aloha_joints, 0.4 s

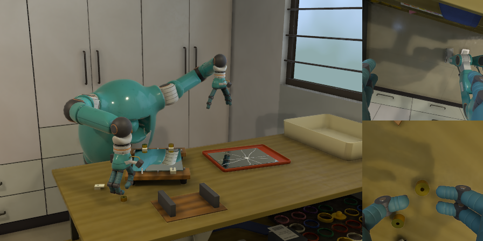R joints 122 64 -94 51 -74 87 -107, 666 -368 36, 0 -1 -100, 48 -88 1, 34, tips 0 -26 130, 12 25 131, -12 25 131. L joints 127 137 -70 127 -61 109 -67, 270 450 171, -1 0 -100, 0 -100 0, 126, tips 0 75 145, 12 -74 147, -12 -74 147. Torso joints 341. Base. Camera 1829 -1001 640, -77 59 -26, 61 79 0
[2.216, 2.387, -1.217, 2.211, -1.067, 1.904, -1.162, 1.00, 0.000, 0.075, 0.145, 0.012, -0.074, 0.147, -0.012, -0.074, 0.147, 2.129, 1.111, -1.636, 0.883, -1.285, 1.515, -1.859, 0.27, 0.000, -0.026, 0.130, 0.012, 0.025, 0.131, -0.012, 0.025, 0.131, 0.341, 0.000, 0.000, 0.000]

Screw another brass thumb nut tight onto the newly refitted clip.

[2.216, 2.385, -1.217, 2.211, -1.067, 1.904, -1.161, 1.00, 0.000, 0.075, 0.145, 0.012, -0.074, 0.147, -0.012, -0.074, 0.147, 2.110, 1.105, -1.636, 0.882, -1.286, 1.495, -1.857, 0.27, 0.000, -0.026, 0.130, 0.012, 0.025, 0.131, -0.012, 0.025, 0.130, 0.341, 0.000, 0.000, 0.000]
